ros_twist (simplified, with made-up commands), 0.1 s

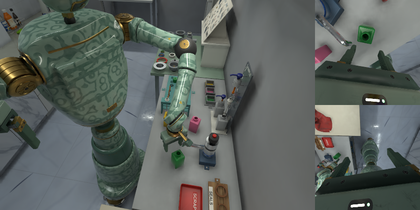R 279 -361 522, 0 0 -100, -72 -69 -1, 110. L 455 80 128, 0 1 -100, -43 -90 -1, 66. Base. Camera 691 -309 880, -45 53 -72, 77 63 -1

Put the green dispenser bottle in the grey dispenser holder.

right_twist: {linear: {x: 0.000, y: 0.000, z: 0.000}, angular: {x: 0.00, y: 0.00, z: 0.00}}
right_gripper: {position: 0.110}
left_twist: {linear: {x: 0.049, y: 0.005, z: 0.010}, angular: {x: 0.00, y: 0.00, z: 0.09}}
left_gripper: {position: 0.066}
cmd_vel: {linear: {x: 0.000, y: 0.000}, angular: {z: 0.00}}
